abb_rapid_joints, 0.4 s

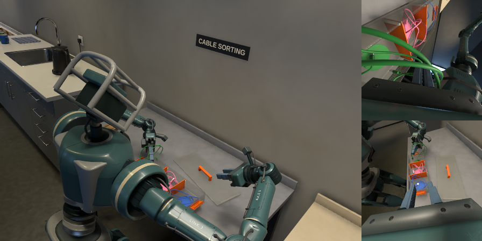R joints 46 77 -35 102 -43 82 -69, 400 -276 247, 0 85 -53, 100 1 1, 30. L joints 89 50 -113 96 -20 69 -19, 355 106 118, -52 -77 -38, -22 -31 93, 2. Torso joints 358. Base. Camera -323 -706 917, 64 60 -48, 71 -70 7
T_ROB_R: MoveAbsJ [46.0,77.3,-34.5,101.7,-42.5,81.8,-68.6], vmax, fine, tool0;
T_ROB_R: g_MoveTo 30.3;
T_ROB_L: MoveAbsJ [88.6,49.8,-113.2,96.4,-19.8,69.4,-18.7], vmax, fine, tool0;
T_ROB_L: g_MoveTo 1.7;
Set_torso [357.6];
Set_base [0.0,0.0,0.0];

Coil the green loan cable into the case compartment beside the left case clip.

T_ROB_L: MoveAbsJ [96.6,49.6,-119.5,103.9,-35.4,59.8,-8.7], vmax, fine, tool0;
T_ROB_L: g_MoveTo 0.0;
Set_base [0.2,0.1,0.0];
